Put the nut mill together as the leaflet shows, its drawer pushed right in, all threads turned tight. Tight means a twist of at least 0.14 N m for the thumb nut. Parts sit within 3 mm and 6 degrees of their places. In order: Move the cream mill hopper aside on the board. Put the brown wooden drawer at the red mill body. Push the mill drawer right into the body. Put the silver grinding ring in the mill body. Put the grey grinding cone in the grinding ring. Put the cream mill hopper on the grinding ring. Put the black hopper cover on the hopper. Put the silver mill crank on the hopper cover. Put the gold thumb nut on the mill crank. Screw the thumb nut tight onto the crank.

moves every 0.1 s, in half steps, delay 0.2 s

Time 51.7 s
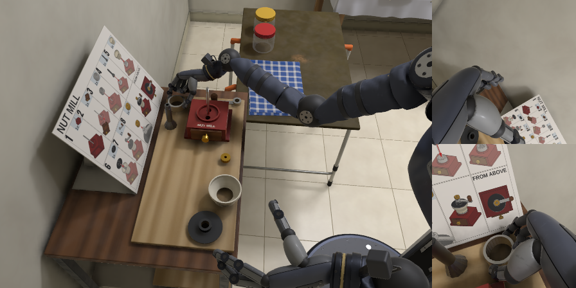C552 R465713462455570445422500563035t515512624i515579625m506544568r490540560l479540554e568687423 L509632308442509581576471558096t515512623i521394624m504394625r487393622l472396602e580692253

R500422500m500500497
R502404500i501489499m500501498r499501499l500501499
R502394500
R502390498
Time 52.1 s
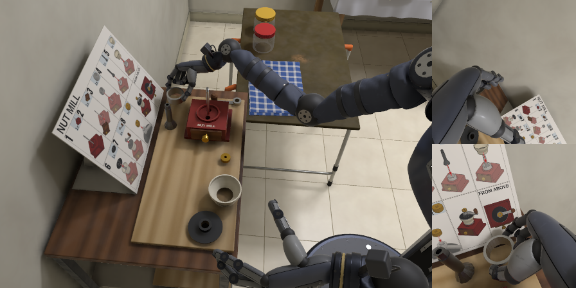C552 R465702461455571445422500563035t514511624i515579625m506544565r490541557l479540552e566686423 L509632308442509581576471558096t515512623i521394624m504394625r487393622l472396602e580691253

R504388498m500501499r500501499l500501499e471462506
R505388495
R509388493
R515390490
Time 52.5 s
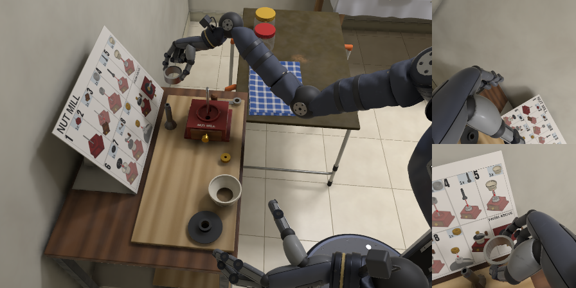C552 R466678461455571445423499563035t514512624i515579625m506545563r490542557l478541551e561679425 L509632308442509581576471558096t515512623i521394624m504394625r487393622l472396602e580691253

R520394483
R531410474500498500500
R542432462
R554472451500496500500
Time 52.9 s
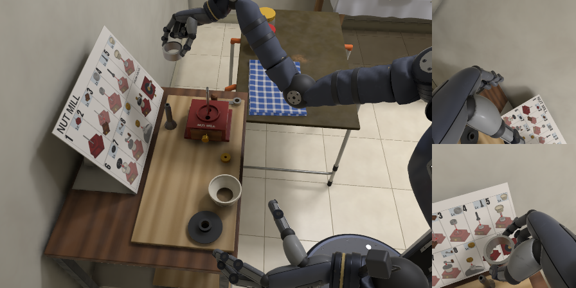C552 R469654459455571445423499563036t514512624i515579625m506545563r490542556l478541551e556670427 L509632308442509581576471558096t515512623i521394624m504394625r487393622l472396602e580692253

R563510443
R565546443498496498500
R560568448t502510500r500501500
R549584457498496500500
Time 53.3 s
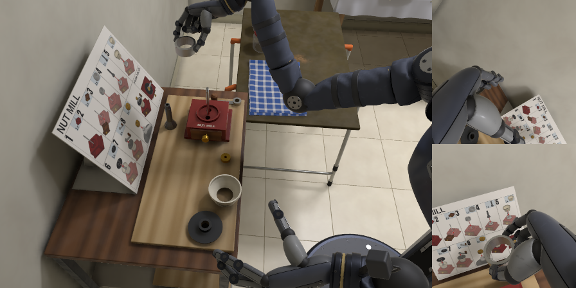C552 R480647449455571445422499562036t514512624i515579625m506545563r490542556l478541551e557675423 L509632308442509581576471558096t515512623i521394624m504394625r487393622l472396602e580692253

R538592469500496500500e562572468
R520590483e567560487
R507582495e558546495
R502580500e557538503
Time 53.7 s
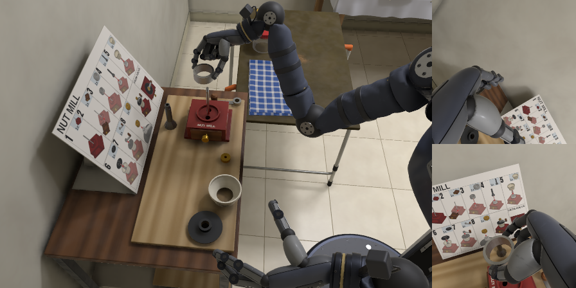C552 R491664439457571444421499561036t515511625i515579625m506545563r490543556l478541551e568691414 L509632308442509581576471558096t515512623i521394624m504394625r487393622l472396602e580692253

R500578500e555534503
R500574500e551528502
R502570500e551524507
R502554500e539516507
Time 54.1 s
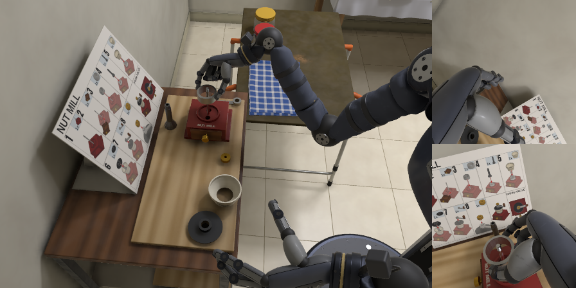C552 R492682439457571444420500560036t515511625i515578625m506545563r490543556l478541551e581700414 L509632308442509581576471558096t515512623i521394624m504394625r487393622l472396602e580692253

R502534500
R500516500
hold
hold
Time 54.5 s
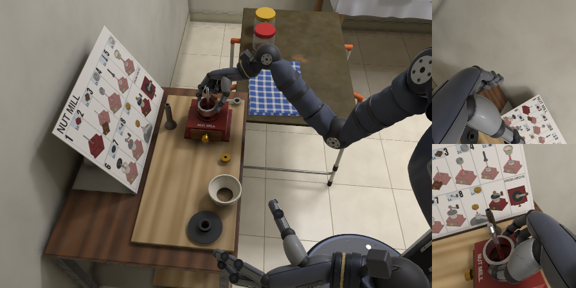C552 R492694439457571444420500560036t515511625i515578625m506545563r490543556l478541551e589704415 L509632308442509581576471558096t515512623i521394624m504394625r487393622l472396602e580691253

hold
hold
hold
hold
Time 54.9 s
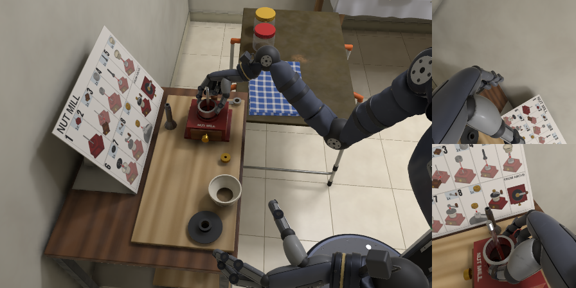C552 R492695439457571444420500560036t515511625i515578625m506545563r490543556l478541551e589704415 L509632308442509581576471558096t515512623i521394624m504394625r487393622l472396602e580691253

R500496498
hold
R502498500
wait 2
R502502502498500502500
R504506503496500502500
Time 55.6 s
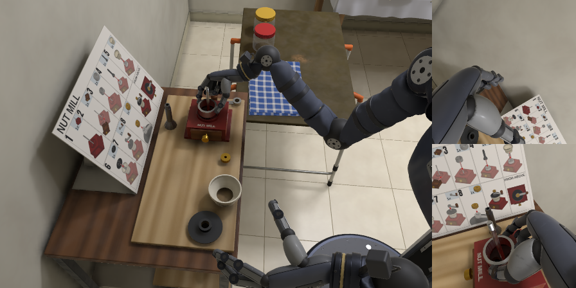C552 R492694438457571444420500560036t515511625i515578625m506545563r490543556l478541551e589704415 L509632308442509581576471558096t515512623i521394624m504394625r487393622l472396602e580691253

R504508501494500503500
R502508502
R502508502
R502508500
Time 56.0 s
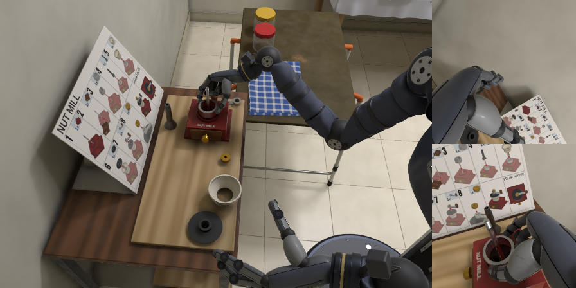C552 R492696439456568442420500560036t515511625i515578625m506545563r490543556l478541551e590705414 L509632308442509581576471558096t515512623i521394624m504394625r487393622l472396602e580691253

R500510500e509502505
R500508500e512502513
hold
hold
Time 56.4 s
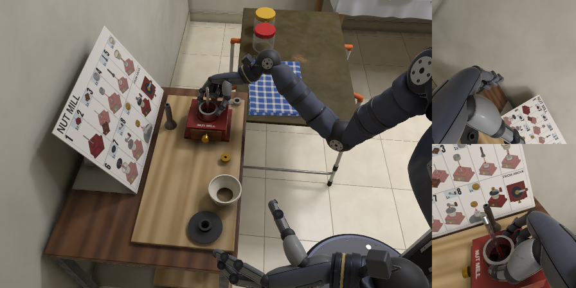C552 R492698439456568442420500560036t515511625i515578625m506545563r490543556l478541551e592705414 L509632308442509581576471558096t515512623i521394624m504394625r487393622l472396602e580691253

hold
R500500500t501508499i500492499
R500500500500498500500t500503500i500497500
Rt500499500i500501500
R500500500500500500500t500498500i500502500
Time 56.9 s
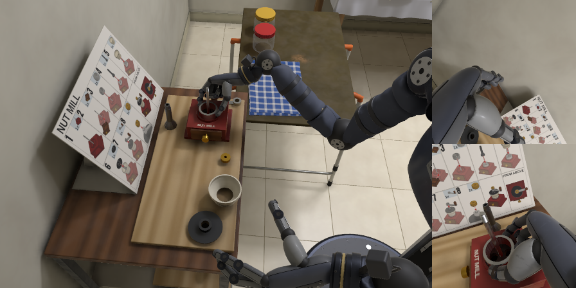C552 R492698439456568442420500560036t515511625i515579625m506545563r490543556l478541551e592705415 L509632308442509581576471558096t515512623i521394624m504394625r487393622l472396602e580692253

Rt500497500i500503500
Rt500496500i500504500
Rt500493500i500509500m500499505r500499502l500499504
R502500500t500496500i500508500m500498507r500498506l500499503
R504492503m500498507r500499504l501498505
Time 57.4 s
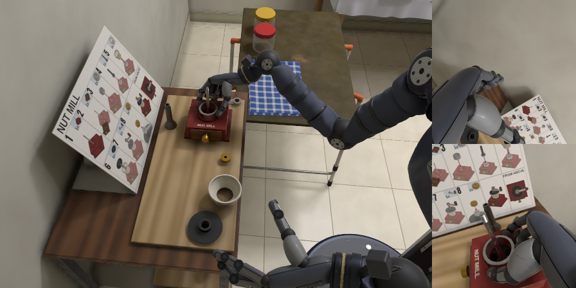C552 R492698439456568441420500560043t515506625i515583626m506545563r490543556l478541551e592705415 L509632308442509581576471558096t515512623i521394624m504394625r487393622l472396602e580692253

R507482507m500500506l500500503
R510468515m500500505r500500502l500500503
R515456520l500500503
R515450522r500500502l501500502
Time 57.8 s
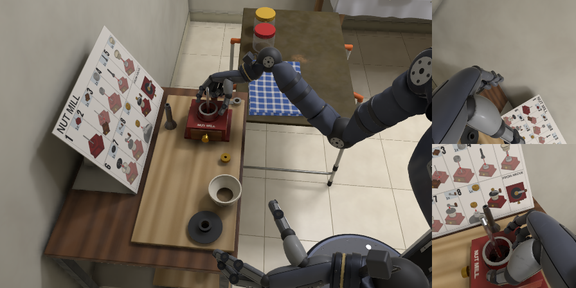C552 R493696440456568442420500560049t515503625i515590626m506543572r490541561l478540556e592705416 L509632308442509581576471558096t515512623i521394624m504394625r487393622l472396602e580692253

R515452520r500500502
R512466515r500500502l501500501
R507480509r500500502
R502490504l500499501
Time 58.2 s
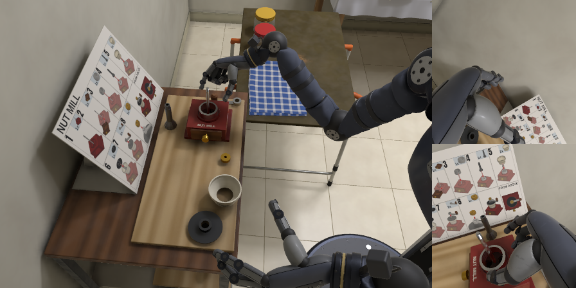C552 R497686444456568442420500560049t515503625i515590626m506543574r490541564l479540558e590702421 L509632308442509581576471558096t515512623i521394624m504394625r487393622l472396602e580692253

Rr500499501
Rr500499501
hold
hold
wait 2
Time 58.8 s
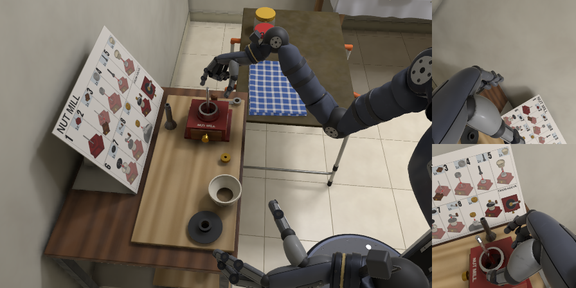C552 R497684445456568441420500560049t515503625i515590626m506543574r490540566l478539560e590701423 L509632308442509581576471558096t515512623i521394624m504394625r487393622l472396602e580692253

R500502500
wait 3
Ri500501500m500500501
Rt500497500i502505500m500501511
Rt500491500i505511500m499511532
Rt500487499i506512499m499539546
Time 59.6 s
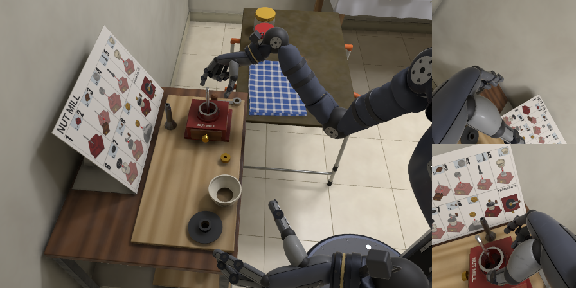C552 R497684445456568441420500560049t515503625i515591626m506543575r490540566l478539560e590702423 L509632308442509581576471558096t515512623i521394624m504394625r487393622l472396602e580692253

Rt500489498i506508499m501559537
Ri504505499m501544517
Rm501525501
Rm500510499
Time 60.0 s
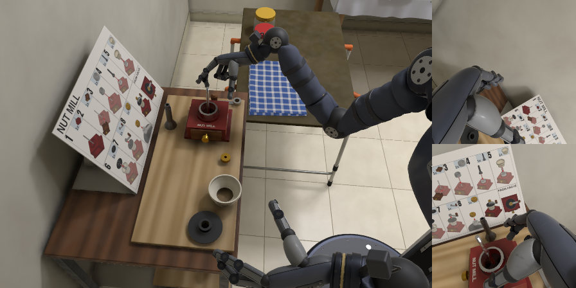C552 R497684445456568441420500560092t515490623i522604625m506590626r490540566l478539560e590702423 L509632308442509581576471558096t515512623i521394624m504394625r487393622l472396602e580692253

hold
hold
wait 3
R505492505t500511502i500495501m500495500
R506484513500498500500t500518502i500488501m500488500
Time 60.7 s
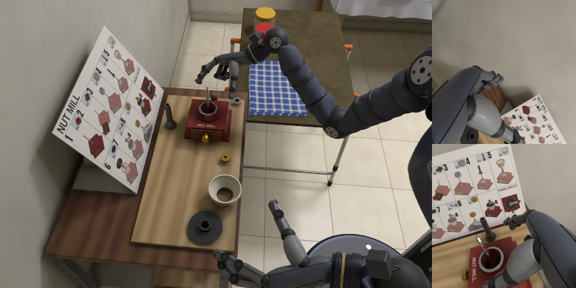C552 R497684445456568441420500560096t515488623i523606624m506606625r490540566l478539560e590702423 L509632308442509581576471558096t515512623i521394624m504394625r487393622l472396602e580692253

R493472525500494500500i500487500m500488500
R474468532502490500500t500511500i500489500m500488500
R443482526502490498500t500511500i500488500m500488500
R419502511502490498500t500513500i500487500m500488500
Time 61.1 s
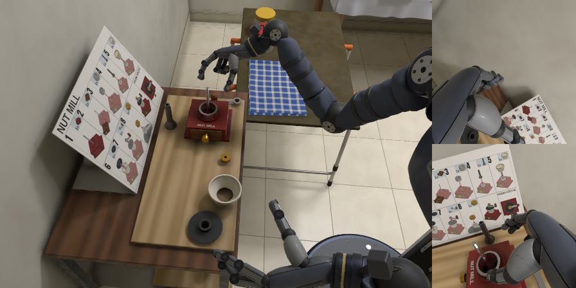C552 R496680449458568440418500557073t515505625i523592625m506594625r490540566l478539560e588699426 L509632308442509581576471558096t515512623i521394624m504394625r487393622l472396602e580692253

R409518498502490500500t500513500i500488500m500488500
R410530487502492500500t500509500i500488500m500488500
R417542481502494500500t500499500i500499500m500499500
R428552475502494500500t501504499i500496500m500497500r500500499l500500499
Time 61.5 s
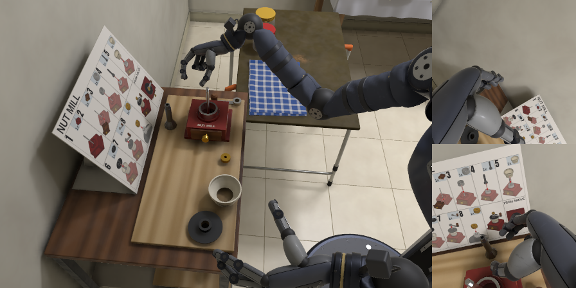C552 R479681451464569438414500550044t515519625i523577625m506579625r490540566l478539560e577690432 L509632308441509581576471558096t515512623i521394624m504394625r487393622l472396602e580692253

R446556475502496500500t500500499i500499500m500499500r500500501l501500500
R462554475502498502500t501505499i500496499m500496499r500500499l501500499
R479540479t500501500i500498500m500497500r500500501l500500501
R492524487m500499500l500501500
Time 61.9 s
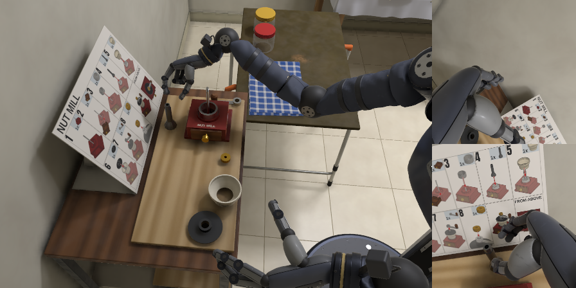C552 R465692446468570437411501546037t515522624i523573625m506574625r490540566l479539559e569685429 L509632308442509581576471558096t515512623i521394624m504394625r487393622l472396602e580692253

R497512494t500505500i500497500m500498500r500500499l500500499
Rt499500500i501500500m501500500r499500500l501500500
R500500500t500504499i500498499m500497499r500500499l500500499
Rt500497500i500501500m500499500r500500501l500500501
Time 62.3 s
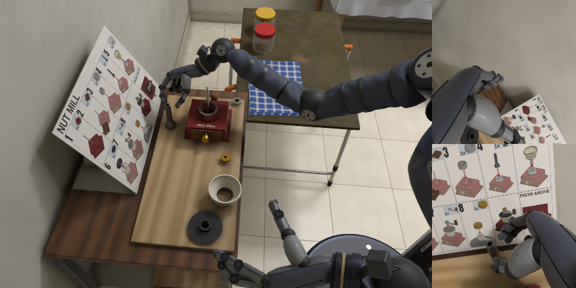C552 R463697444467570437411500546031t515525624i523570625m506572625r490540565l479539559e568686427 L509632308442509581576471558096t515512623i521394624m504394625r487393622l472396602e580692253

hold
Rt500497501
R500500498
R497508494
R495516491
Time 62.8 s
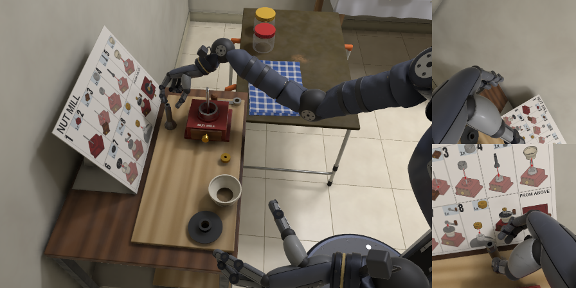C552 R463697444467570437411500546033t515523624i523570625m506571625r490540566l479539560e568686427 L509632308442509581576471558096t515512623i521394624m504394625r487393622l472396602e580692253

R494526489
R494530487t500505500i500497500m500497500
R494526487t500506500i500496500m500496500
R495520491i500496500m500496500
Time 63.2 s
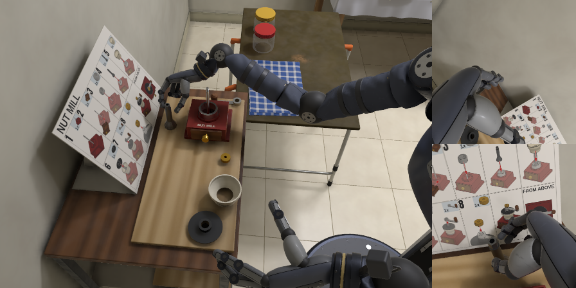C552 R462701442467570437411500546033t515523624i523570625m506571625r490540566l479539560e568687426 L509632308442509581576471558096t515512623i521394624m504394625r487393622l472396602e580692253

Rt500505500i500496500m500496500
R500502498t500504500i500496500m500496500
Rt500504500i500496500m500496500
Rt500499500i500496500m500496500
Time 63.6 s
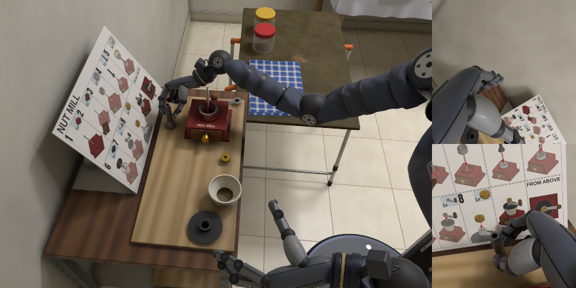C552 R461705440467570437411500546021t515530625i523565625m506566625r490540566l479539560e569687424 L509632308442509581576471558096t515512623i521394624m504394625r487393622l472396602e580692253

Ri500496500m500496500
Ri500495500m500496500
Ri500501500m500496500
Rt500504499i500499499m500500499
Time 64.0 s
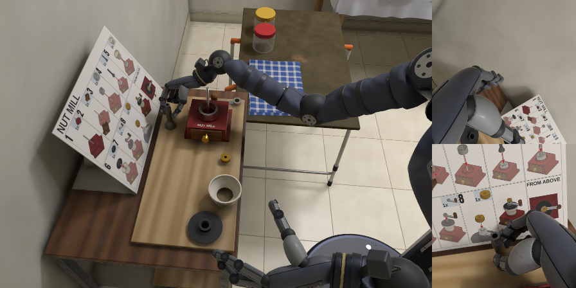C552 R461705440467570437411500546016t515530625i524561626m506561625r490540566l479539560e569688424 L509632308442509581576471558096t515512623i521394624m504394625r487393622l472396602e580692253

Rt501510498i499496499m500498499r500500498l500500498
Rt501514496i499494498m500496498r500500497l501500497
R500498500i499494498m500495498r500500497
R500488500i499493498m500494498r500500497l501501497
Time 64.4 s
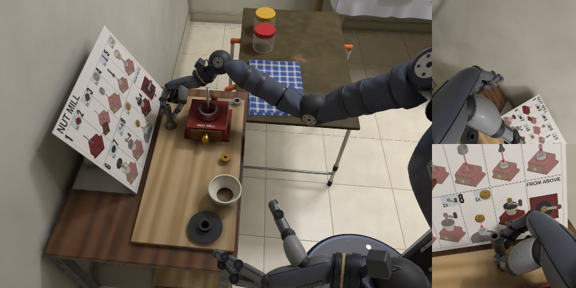C552 R461705440467570437411500546014t515531624i524560625m506560625r490540565l479539559e569688424 L509632308442509581576471558096t515512623i521394624m504394625r487393622l472396602e580692253

R502474500500502500500t501512497r500500497
R504448501t502513497i499492498r500500497l500500498
R510424501t502513496m499494497r500500497l500500498
R516408500500504500500l500500498e490490501
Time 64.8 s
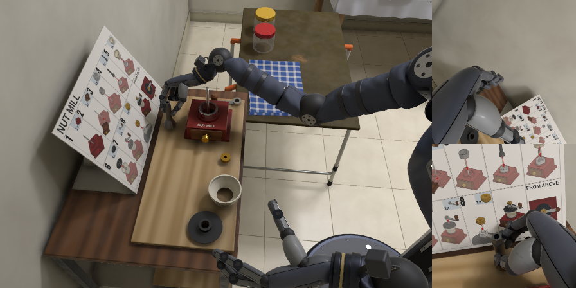C552 R461701440467571437412500547012t514532624i524560625m506559625r490540561l479540555e569687424 L509632308442509581576471558096t515512623i521394624m504394625r487393622l472396602e580692253

R524404497502508500500r500501497l500501498
R534402496502512500500
R542404497502516498500
R552410495502520498500t502514496r500501499l500501498
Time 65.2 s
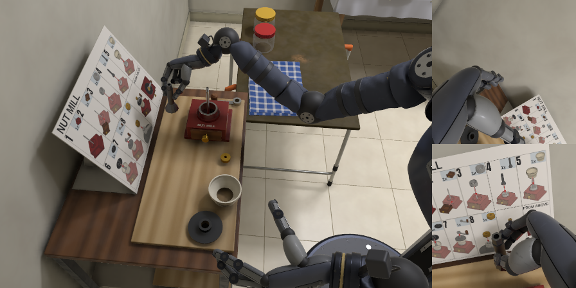C552 R465681440464571440414499551012t514532624i524559625m506559625r490540558l479540553e567686425 L509632308442509581576471558096t515512623i521394624m504394625r487393622l472396602e580692253

R562416494502520498500
R574430492502524498500
R580444494502528498500r499501499
R572470493501526496500
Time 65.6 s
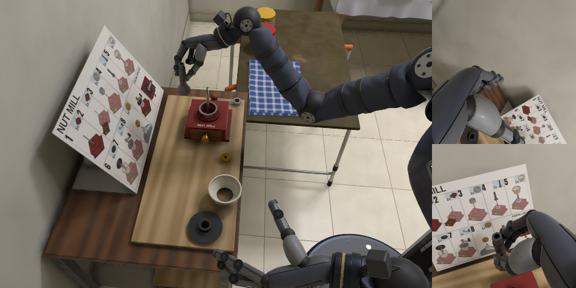C552 R477663439456573447423499564012t514532624i524559626m506559625r490541557l478542551e568686425 L509632308442509581576471558096t515512623i521394624m504394625r487393622l472396602e580692253

R558494495501522496500
R536512495501514496500
R518518498502506498500
hold
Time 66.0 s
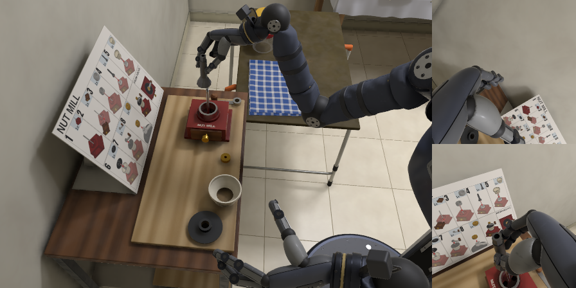C552 R491658438448574458437500577012t514532624i524560626m506559625r490542556l478542551e572690425 L509632308442509581576471558096t515512623i521394624m504394625r487393622l472396602e580692253

hold
hold
R502504500
R500508500
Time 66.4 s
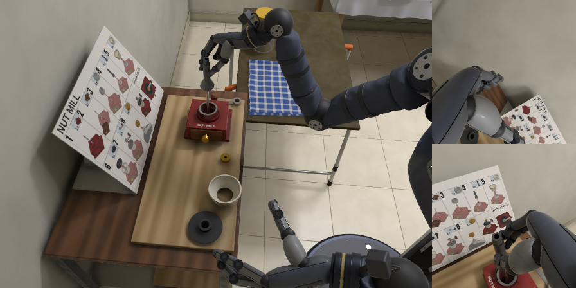C552 R493660438448575459438500578012t514532624i524560626m506559625r490542556l478542551e574692424 L509632308442509581576471558096t515512623i521394624m504394625r487393622l472396602e580692253

R500510500
R500508500
R502508500
R502508500t503513496i498492497m500495498r500501500
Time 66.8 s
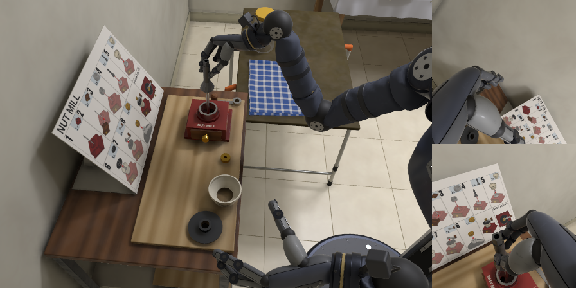C552 R493662438448575459438500578012t514532624i524560626m506559625r490542556l478542551e575693423 L509632308442509581576471558096t515512623i521394624m504394625r487393622l472396602e580692253

R502508500
R500506500500502500500
hold
hold
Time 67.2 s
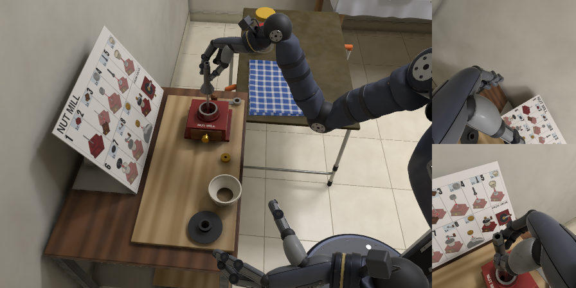C552 R493664438448575459438500578012t515532624i524559625m506559625r490543556l478542551e576694423 L509632308442509581576471558096t515512623i521394624m504394625r487393622l472396602e580692253

R502500500
hold
hold
R500508500
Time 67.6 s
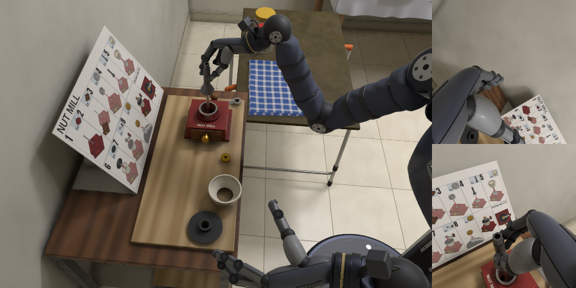C552 R493664438448575459438500579012t515532624i524559625m506559625r490543556l478542551e577695423 L509632308442509581576471558096t515512623i521394624m504394625r487393622l472396602e580692253

R500518498502498500500
R502526498
R502532500502498500500
R502542500
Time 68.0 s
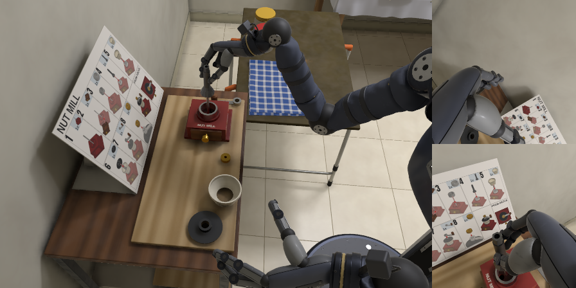C552 R492667438448575459438499578012t515532624i524559625m506559625r490543556l478542551e578696422 L509632308442509581576471558096t515512623i521394624m504394625r487393622l472396602e580692253

R500554500
R500560498
R502558500
R502548500
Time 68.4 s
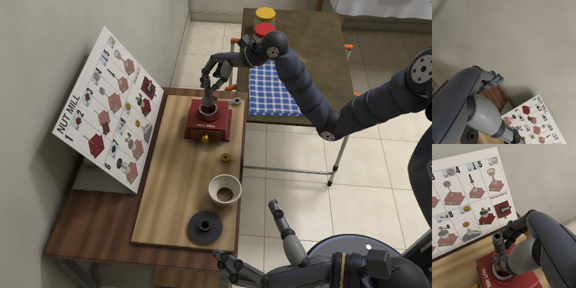C552 R492678438449576459437499578012t515532624i524559625m506559625r490543556l478542551e584700420 L509632308442509581576471558096t515512623i521394624m504394625r487393622l472396602e580692253

R500538500
R500526500
R502516500
R502506500
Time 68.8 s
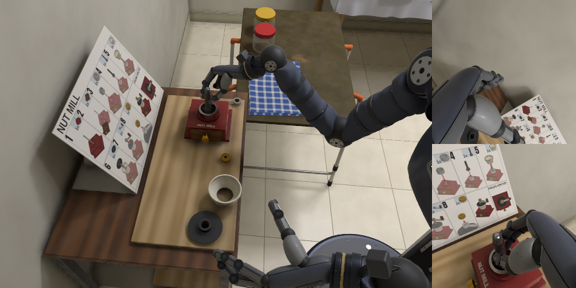C552 R492688438449576460437499578012t515532624i524559625m506559625r490543556l478542551e590704417 L509632308442509581576471558096t515512623i521394624m504394625r487393622l472396602e580692253

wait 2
R500500500t501507498i499496498m500498499
Rt499500500i500499500m500499500
Rt500499500i500502500m500502500
Rt500497500i500503500m500503500
Rt500497500i500504500m500504500
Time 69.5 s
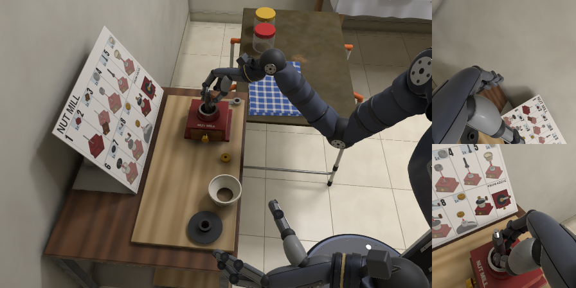C552 R493689438448576460437499578014t515531624i524560626m506559625r490543556l478542551e592705416 L509632308442509581576471558096t515512623i521394624m504394625r487393622l472396602e580692253

Rt500493500i500508500m500508500r500499502l500499501
Ri500508500m500508500r500498504l501498505
Rr500499503l500499504
R502492502m501503501r500499506l501498504
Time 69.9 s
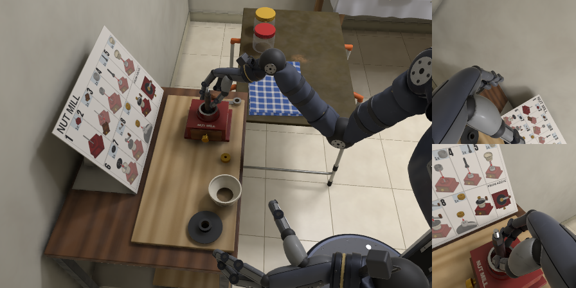C552 R493689438448576460437499578026t515526625i524567625m506566625r490542557l478541551e592705416 L509632308442509581576471558096t515512623i521394624m504394625r487393622l472396602e580692253

R506482503l500499504
R513466508r500499505l501499504
R518454514r500500502
R518448516r500500502
